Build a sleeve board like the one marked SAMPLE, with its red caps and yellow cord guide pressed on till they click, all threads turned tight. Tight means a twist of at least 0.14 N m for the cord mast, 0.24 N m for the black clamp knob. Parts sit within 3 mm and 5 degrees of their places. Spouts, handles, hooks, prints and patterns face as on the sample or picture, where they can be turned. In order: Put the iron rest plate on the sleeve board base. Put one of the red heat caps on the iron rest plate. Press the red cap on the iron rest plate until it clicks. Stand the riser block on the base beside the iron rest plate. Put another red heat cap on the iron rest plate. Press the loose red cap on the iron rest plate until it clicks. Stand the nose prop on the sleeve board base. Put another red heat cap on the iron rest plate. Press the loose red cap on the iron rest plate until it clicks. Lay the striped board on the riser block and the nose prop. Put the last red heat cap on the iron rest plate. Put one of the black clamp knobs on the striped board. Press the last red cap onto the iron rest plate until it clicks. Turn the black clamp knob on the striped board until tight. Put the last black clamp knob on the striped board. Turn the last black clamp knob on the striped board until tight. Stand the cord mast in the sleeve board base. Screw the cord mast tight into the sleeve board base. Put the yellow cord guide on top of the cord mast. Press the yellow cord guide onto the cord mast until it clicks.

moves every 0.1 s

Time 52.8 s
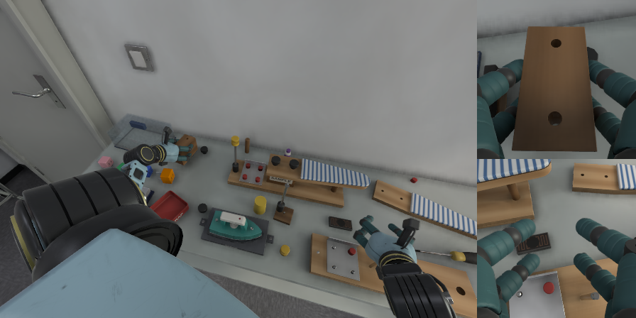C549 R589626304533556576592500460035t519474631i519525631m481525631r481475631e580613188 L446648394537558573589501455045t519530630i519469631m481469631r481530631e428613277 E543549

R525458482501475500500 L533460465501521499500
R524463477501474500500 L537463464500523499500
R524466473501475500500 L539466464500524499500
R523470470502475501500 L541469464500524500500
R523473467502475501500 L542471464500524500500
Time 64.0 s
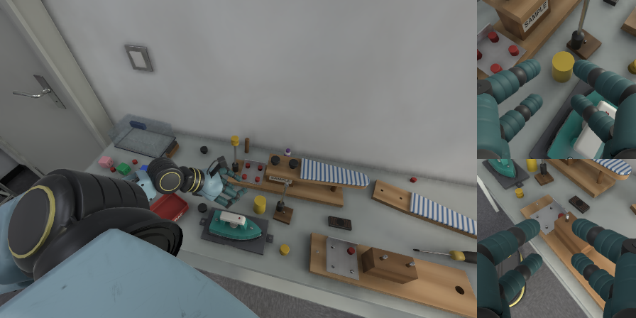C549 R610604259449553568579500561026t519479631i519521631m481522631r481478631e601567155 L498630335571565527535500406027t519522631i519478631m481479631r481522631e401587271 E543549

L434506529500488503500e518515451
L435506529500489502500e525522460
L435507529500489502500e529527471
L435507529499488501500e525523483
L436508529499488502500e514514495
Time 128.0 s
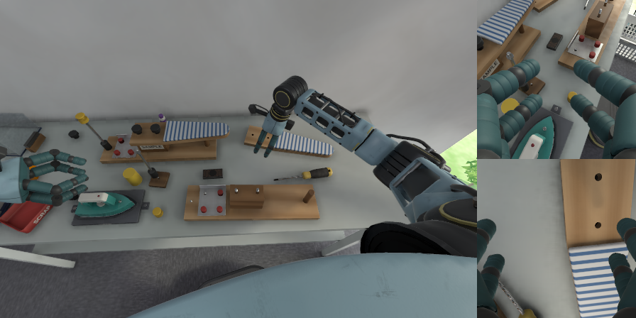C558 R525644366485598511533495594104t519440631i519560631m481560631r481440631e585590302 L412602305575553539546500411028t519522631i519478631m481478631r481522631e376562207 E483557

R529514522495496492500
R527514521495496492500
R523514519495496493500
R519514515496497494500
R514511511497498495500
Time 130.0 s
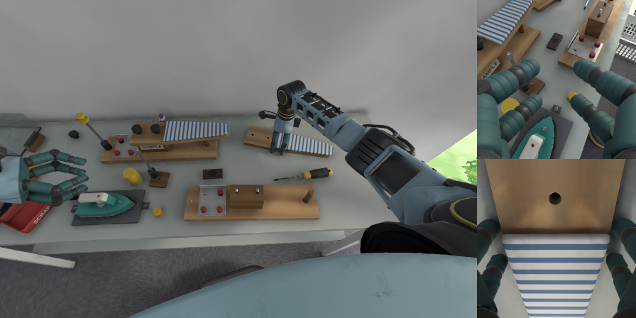C558 R539661377500600500525500597097t519443631i519556631m481557631r481443631e571589309 L412602305575553539546500411028t519522631i519478631m481478631r481522631e376561207 E483557

Rt500505500i500494500m500496500r500505500
Rt500505500i500494500m500496500r500505500
Rt500505500i500494500m500496500r500505500
Rt500499500i500499500m500496500r500505500
Rm500496500r500505500
Rm500496500r500505500
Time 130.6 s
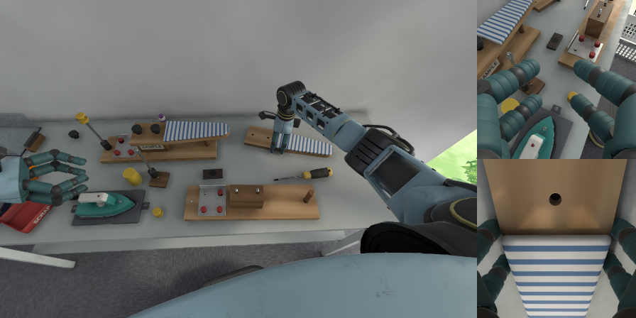C558 R539661377500600500525500597091t519446631i519553631m481550631r481451631e571589309 L412602305575553539546500411028t519522631i519478631m481478631r481522631e376562207 E483557

Rm500496500r500500501
Rm500496500r500499500
Rt500501500i500497501m500499500r500502500
R500499499t500514501i500477501m500480500r500522499
R500496499t500528499i500458495m500461494r500542493
R500493499t500537496i500445487m500447486r500555485
R501487496i500445486
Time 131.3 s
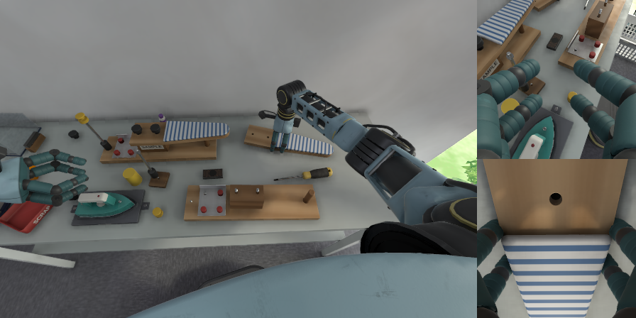C558 R539660377500600500525500597084t519450631i519550631m481547632r481453631e571589309 L412602304575553539546500411028t519522631i519478631m481478631r481522631e376561207 E483557

R500480492
R499472483500499500500
R497464473500498500500
R495458462500496500500e535494488
R494456454500496500500e535492486
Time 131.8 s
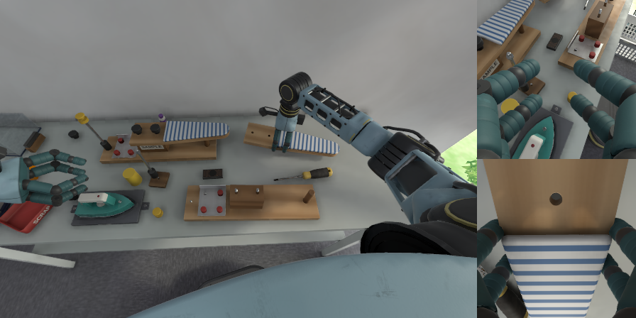C558 R538647367500600501522499597084t519450631i519550631m481547632r481454631e582588305 L412602304575553539546500411028t519522631i519478631m481478631r481522631e376561207 E483557

R492459448499495500500e532491486
R490462445499495500500
R489467443499494499500
R488470441499494499500
R487474439498493499500
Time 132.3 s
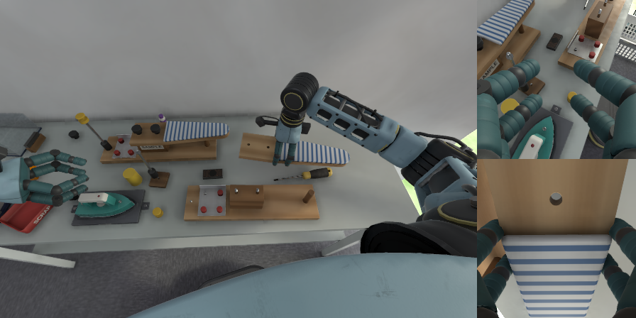C558 R533632343500600502514498599084t519450631i519550631m481547632r481454631e595585299 L412602305575553539546500411028t519522631i519478631m481478631r481522631e376562207 E483557

R485478438498493500500
R484484438498492500500
R483490439499492500500
R484498447499492500500
R485505459499493500500
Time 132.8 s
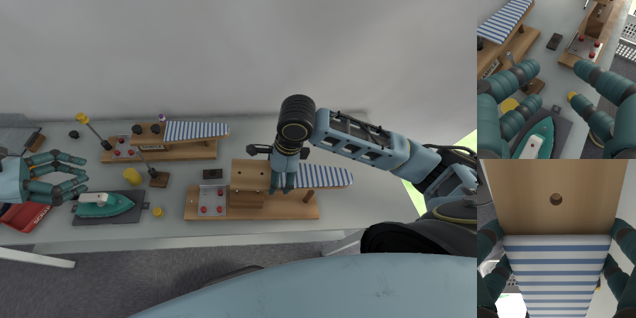C558 R526628318500600501503499600084t519450631i519550631m481547632r481454631e599586295 L412602305575553539546500411028t519522631i519478631m481478631r481522631e376562207 E483557

R489509476498495500500
R493510488498496500500
R497507496499498500500
hold
hold
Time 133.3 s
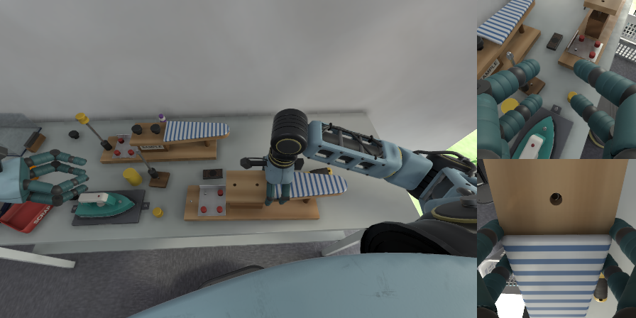C558 R524631314499600500499500600084t519450631i519550631m481547632r481454631e597588294 L412602305575553539546500411028t519522631i519478631m481478631r481522631e376562207 E483557

hold
R501499499500500499500
R502500499500500498500
R503502498
R503504498500500498500
R502505498
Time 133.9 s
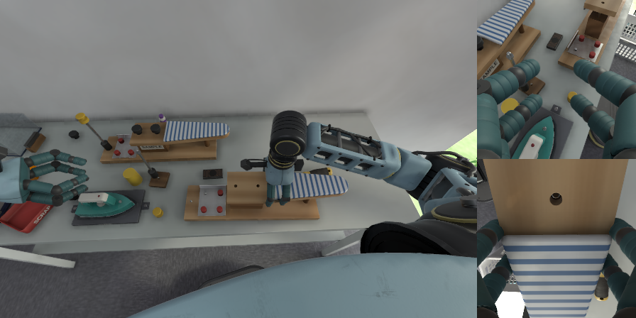C558 R524632313501600500499500600084t519450631i519550631m481547632r481454631e597588294 L412602305575553539546500411028t519522631i519478631m481478631r481522631e376562207 E483557

R502506499
R501506499501500499500
R501506499
R501505499
R501505499
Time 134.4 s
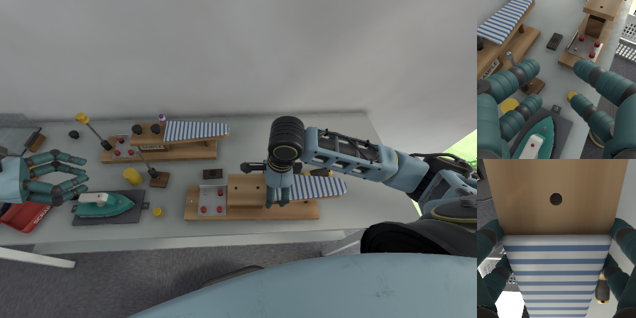C558 R524635313502600500499500600084t519450631i519550631m481547632r481454631e597589293 L412602305575553539546500411028t519522631i519478631m481478631r481522631e376562207 E483557

R501504500
R501503500
R501502499
R501501498
R501501498
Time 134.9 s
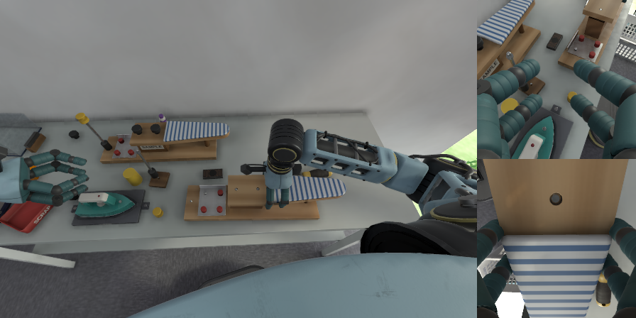C558 R525637313502600500499500600084t519450631i519550631m481547632r481454631e597589293 L412602305575553539546500411028t519522631i519478631m481478631r481522631e376562207 E483557

R501501498
R501501498
R501502499
R500503500
R500505500
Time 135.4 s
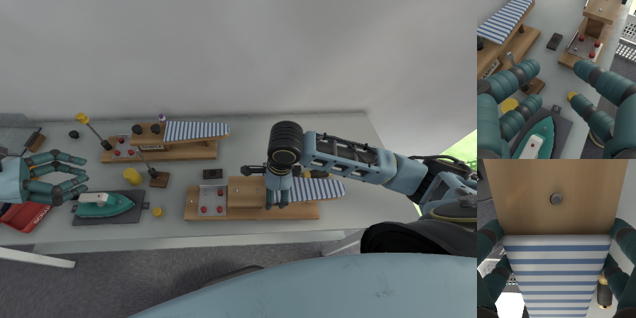C558 R524638313502600500499500600084t519450631i519550631m481547632r481454631e597590292 L412602305575553539546500411028t519522631i519478631m481478631r481522631e376562207 E483557

R500505500
R501503499
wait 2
Rt500518500i500470498m500472497r500528497
Rt500500501i500501500m500501500r500501500
Rt500498500i500502500m500502500r500498500
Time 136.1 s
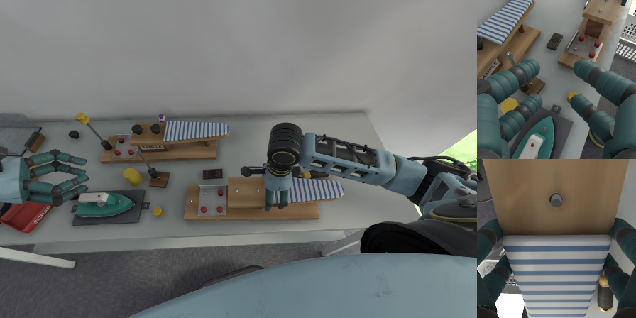C558 R524640313502600500499500600086t519449631i519551631m481548631r481453631e597590292 L412602305575553539546500411028t519522631i519478631m481478631r481522631e376562208 E483557

R501499499t500496500i500504500m500504500r500496500
R501496499500500500500t500492500i500508500m500509500r500489500
R500492499t500492500i500508500m500510500r500488500
R500485500t500496500i500503500m500507500r500492500
R500479500r500497500
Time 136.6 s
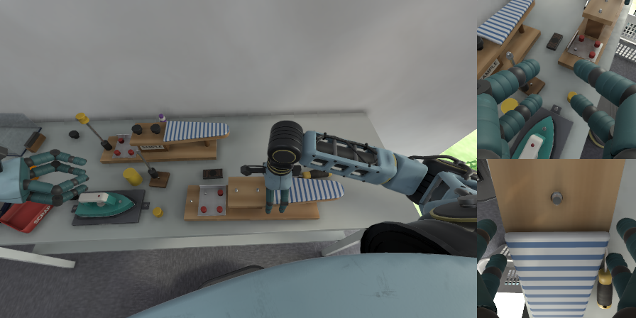C558 R524637313502600500499500600104t519440631i519560631m481558631r481441631e597590293 L412602305575553539546500411028t519522631i519478631m481478631r481522631e376562207 E483557

R496472502499500503500
R490467506498499506500t500506500i500494500m500495500r500506500
R480462512497497512500t500512500i500488500m500489500r500512500
R471460517496496516500t500512500i500488500m500489500
R463464522496495520500t500512500i500488500m500490500r500511500
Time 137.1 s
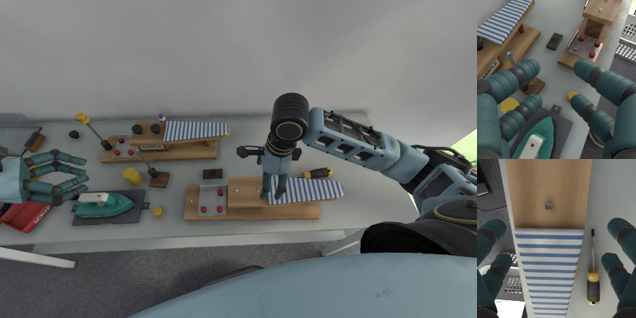C558 R520625316493600498497502600087t519449631i519552631m481553632r481448631e594588297 L412602305575553539546500411028t519522631i519478631m481478631r481522631e376562208 E483557

R459470524496495521500t500512500i500488500m500489500r500511500
R457477525496495522500t500512500i500488500m500489500r500512500
R457482525496495522500t500512500i500488500m500489500r500511500
R456487525497495523500t500512500i500488500m500489500r500511500
R456491525498495523500t500511500i500488500m500489500r500512500
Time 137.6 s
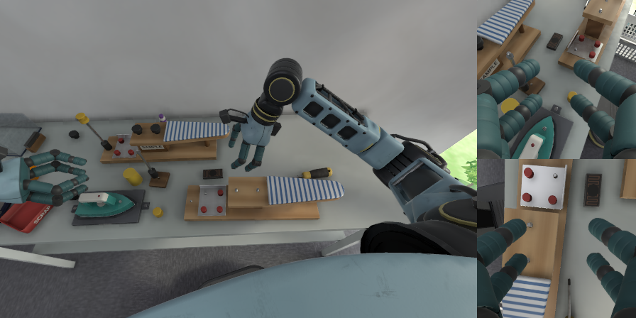C558 R499612327461591488486507599050t519468631i519534631m481537632r481464631e584591302 L412602305575553539546500411028t519522631i519478631m481478631r481522631e376562207 E483557

R456494525498496523500t500505500i500493500m500488500r500512500
R456496525498496523500t500504500i500495500m500494500r500505500
R457499525499496523500i500496500m500494500r500505500
R458501525499497523500t500506499i500492498m500493498r500507498
R461502523500497521500t500501500i500499500m500498500r500502500
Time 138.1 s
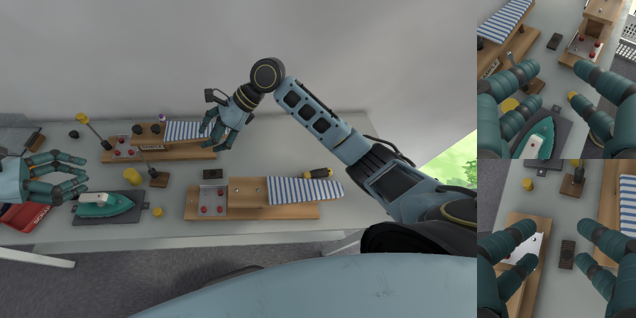C558 R480610337436575482478505597034t519475631i519526631m481526632r481474631e572595304 L412602305575553539546500411028t519522631i519478631m481478631r481522631e376562207 E483557

R466502520500498519500i500499500m500499500r500501500
R476502514500499515500
R485502508500500510500
R494502503
R498501501501500502500
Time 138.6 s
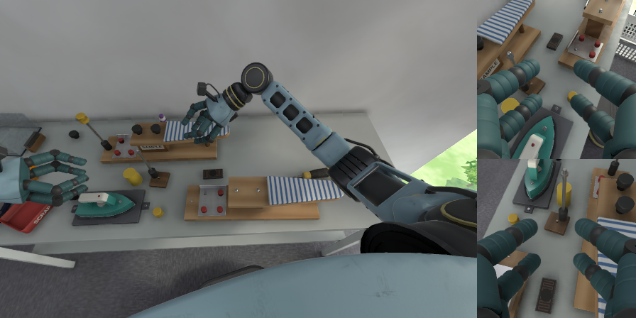C558 R468610344421558478474501597031t519476631i519524631m481524631r481476631e564598303 L412602305575553539546500411028t519522631i519478631m481478631r481522631e377562207 E483557

R501500500
hold
hold
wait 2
B501503500
B502507500
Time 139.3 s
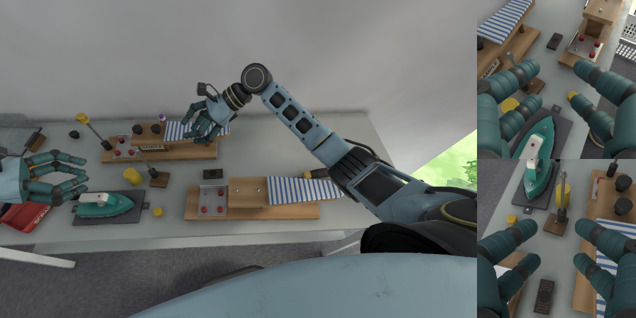C558 R467610345421557479474500597031t519476631i519524631m481524631r481476631e563598303 L412602305575553539546500411028t519522631i519478631m481478631r481522631e376562207 E483557

B503512500
B504517500
B505522500
B507526500
B508531500
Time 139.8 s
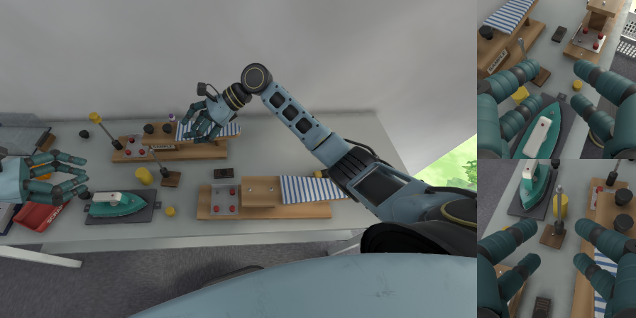C558 R467610345421558479474500597031t519476631i519524631m481524631r481476631e563598303 L412602305575553539546500411028t519522631i519478631m481478631r481522631e376562207 E483557

B509536500
B510540500
B512544500
B513548500
B513551500
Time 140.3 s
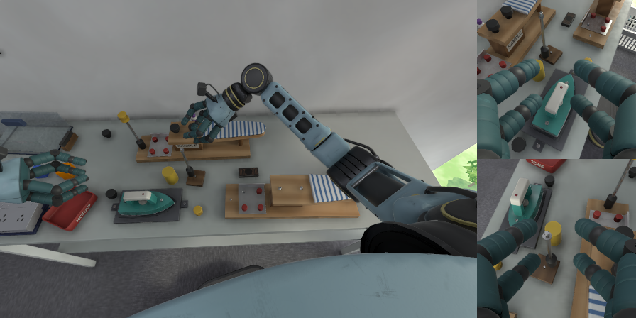C558 R467610345421558479474500597031t519476631i519524631m481524631r481476631e566598304 L412602305575553539546500411028t519522631i519478631m481478631r481522631e379562207 E483557

B514554500
B515557500
B516561500
B516563500
B516565500
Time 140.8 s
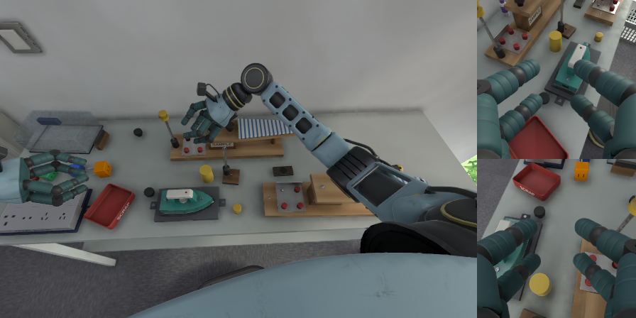C558 R467610345421558479474500597031t519476631i519524631m481524631r481476631e563598303 L412602305575553539546500411028t519522631i519478631m481478631r481522631e376562207 E483557

B517566500
B518568500
B518569500
B518569500
B518569500
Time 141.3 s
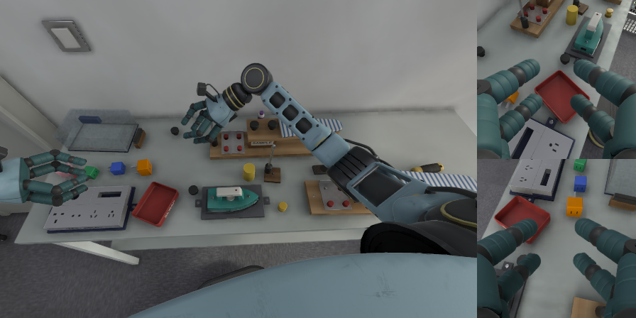C558 R467610345421558479474500597031t519476631i519524631m481524631r481476631e567598304 L412602305575553539546500411028t519522631i519478631m481478631r481522631e380562207 E483557

B518570500
B517570500
B517568500
B517567500
B517565500
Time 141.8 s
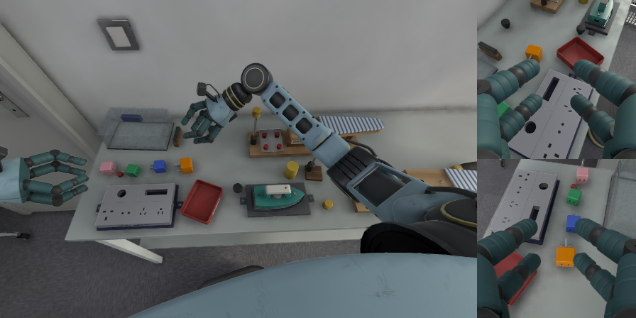C558 R467610345421558479474500597031t519476631i519524631m481524631r481476631e567598304 L413602305575553539546500411028t519522631i519478631m481478631r481522631e380562208 E483557

B517564500
B516561500
B515559500
B514556500
B514553500
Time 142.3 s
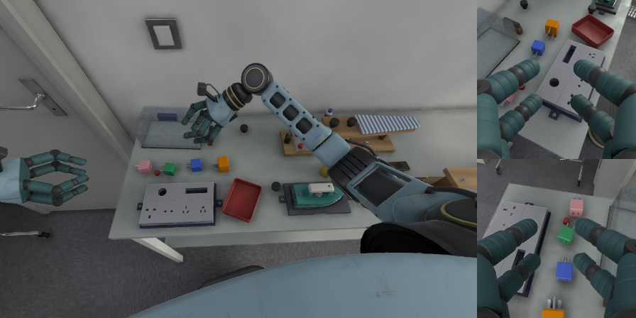C558 R468610345421558479474500597031t519476631i519524631m481524631r481476631e567598304 L413602305575553539546500411028t519522631i519478631m481478631r481522631e380562207 E483557

B513549500
B512545500
B510541500
B509537500
B508533500
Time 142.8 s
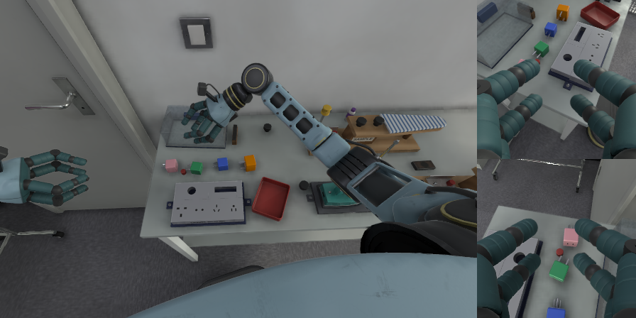C558 R468610345421558479474500597031t519476631i519524631m481524631r481476631e566598303 L413602305575553539546500411028t519522631i519478631m481478631r481522631e379562207 E483557

B508529500
B506524500
B505519500
B504514500
B503509500
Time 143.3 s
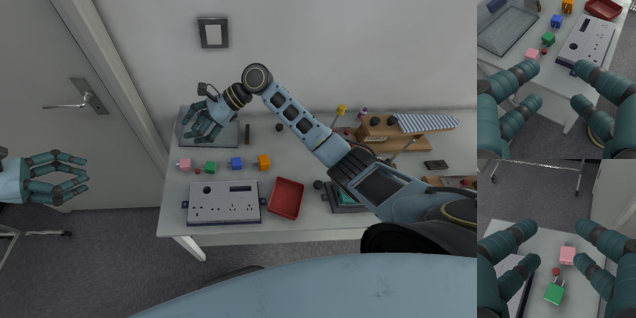C558 R468610345421558479474500597031t519476631i519524631m481524631r481476631e564598303 L413602305575553539546500411028t519522631i519478631m481478631r481522631e377562207 E483557

hold
hold
hold
E493500
E471496
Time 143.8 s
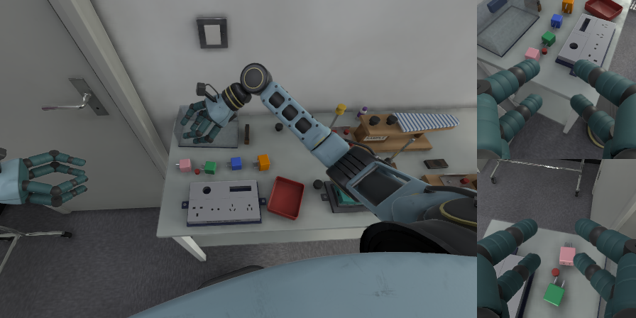C558 R467610345421558478474500596031t519476631i519524631m481524631r481476631e563598304 L412602304575553539547500412028t519522631i519478631m481478631r481522631e376562207 E483557

E439492
E406487
E385484
E381483
E396485
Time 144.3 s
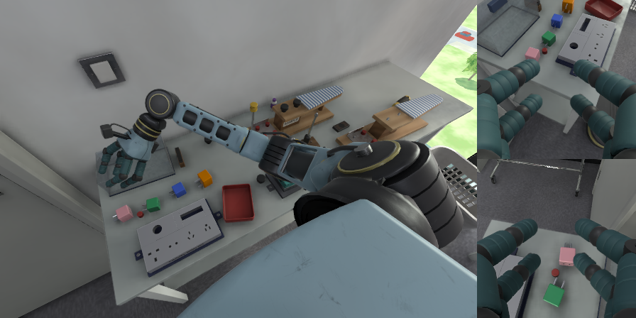C554 R422611318438558447435500576031t519476631i519524631m481524631r481476631e527599323 L390603258551553568580500440028t519522631i519478631m481478631r481522631e400563155 E457554

E428490
hold
hold
hold
hold
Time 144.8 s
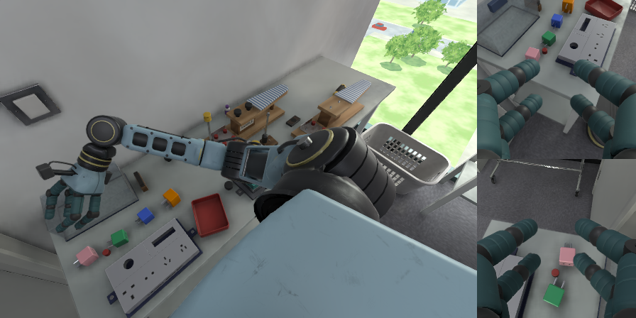C552 R403612296453558433418500557031t519476631i519524631m481524631r481476631e503600326 L387604230533553578592500462028t519522631i519478631m481478631r481522631e422563132 E443552

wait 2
R501503500500499500500
R500509499500498500500
R499521498500497500500
R499534497500496500500
R499548497500496500500
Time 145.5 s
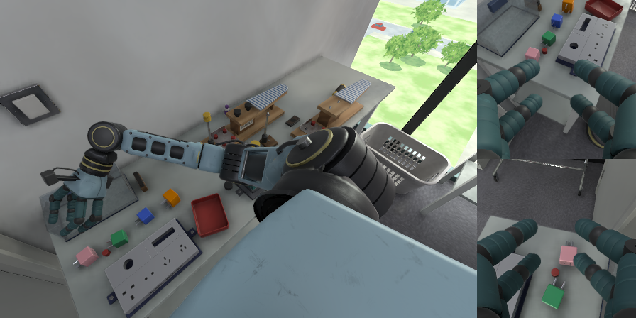C552 R403617295455558432416500555031t519476631i519524631m481524631r481476631e502600325 L387604230532553578592500462028t519522631i519478631m481478631r481522631e422563132 E443552

R498556497500496501500
R499560497500496501500
R499560497500496500500
R500553498
R501543499
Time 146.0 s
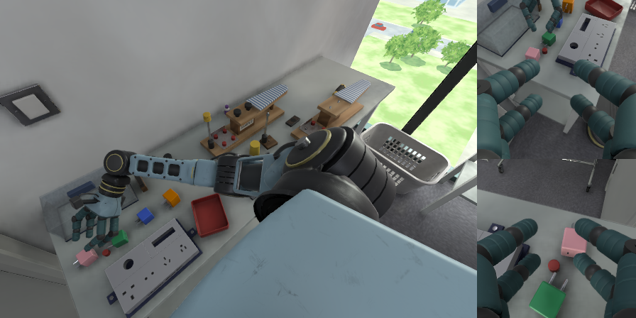C552 R401644294460557428413500549031t519476631i519524631m481524631r481476631e498603318 L387604230532553578593500462028t519522631i519478631m481478631r481522631e422563132 E443552

R501529500501500500500
R501518500
hold
hold
hold
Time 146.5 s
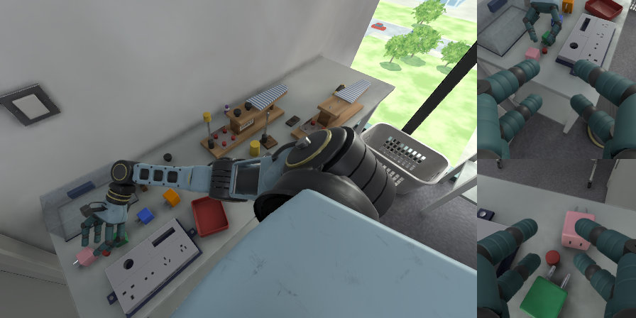C552 R401652294460557428413500548031t519476631i519524631m481524631r481476631e496603315 L387604230532553578592500462028t519522631i519478631m481478631r481522631e422563132 E443552

hold
hold
R500503497
R498507494
R497513492
R497517493
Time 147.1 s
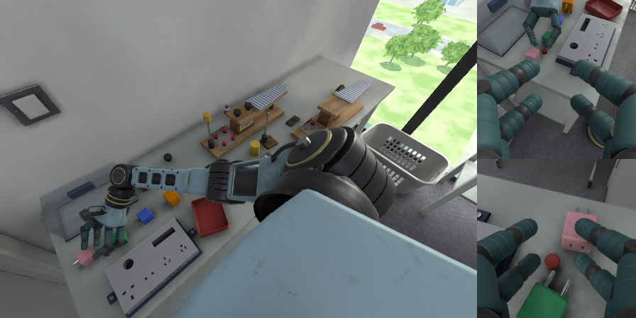C552 R400655292460557428413500549031t519476631i519524631m481524631r481476631e495603314 L387604230532553578592500462028t519522631i519478631m481478631r481522631e422563132 E443552

R499517496
R501513498t500505500i500495500m500494500r500505500
R501508500
Rt500505500m500494500r500505500
R502504500t500505500i500495500m500494500r500505500
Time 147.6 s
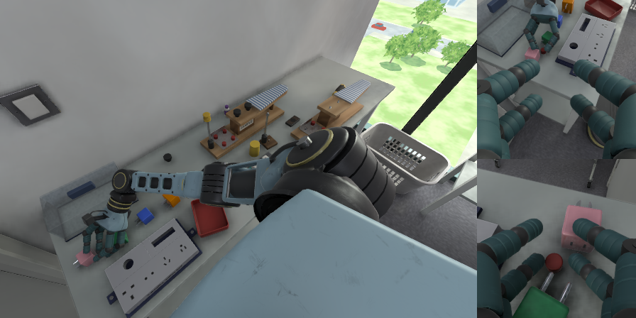C552 R399659291460557428413499549025t519481631i519522631m481519631r481480631e491602312 L387604230532553578592500462028t519522631i519478631m481478631r481522631e422563132 E443552

Rt500505500m500494500r500505500
Rt500505500i500495500m500494500r500505500
Rt500505500i500495500m500494500r500505500
Rt500505500i500495500m500499500r500501500
Rt500505500i500499500m500499499r500500499
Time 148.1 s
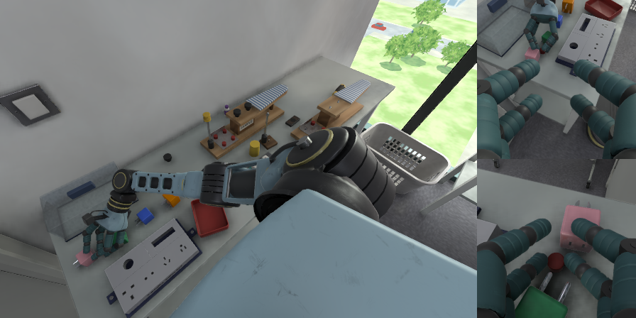C552 R399659291459557428413499549016t519489631i519521631m481515632r481484632e491602312 L387604230532553578592500462028t519522631i519478631m481478631r481522631e422564132 E443552

Rt500505500
Rt500505500m500499499
Rt500502500m500497499r500502500
Rt500502498i500493498m500492497r500507498
R503502500t500505497i500488496m500487495r500512496
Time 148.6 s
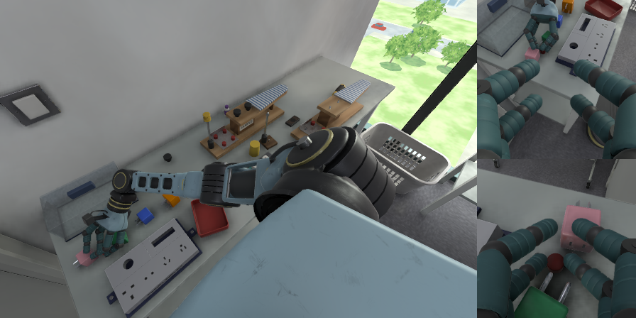C552 R399659291459557428413499549011t519494630i519521631m481514631r481484631e491602312 L387604230532553578592500462028t519522631i519478631m481478631r481522631e422564132 E443552

R503499500t500506496i500485495m500485494r500515494
R505494501500500499500i500487496
R507487504500502499500t500502499r500514495
R515479510500506500500t500499501i500500501m500490497r500510497
R526474518500511500500t500496502i500504502m500495499r500505499
